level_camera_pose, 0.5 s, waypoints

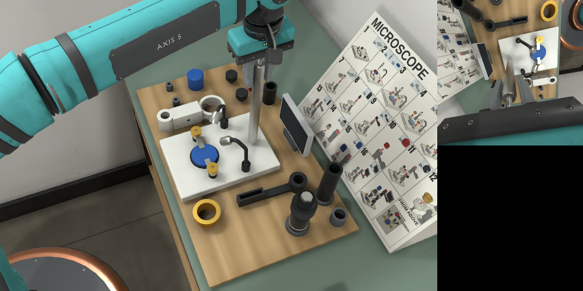R 72 616 594, 1 100 0, -92 1 -39, 29. Camera 864, -1 82 57, 100 1 0
R518654398501600500408501461029

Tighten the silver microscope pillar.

R518654398500600500501500400029
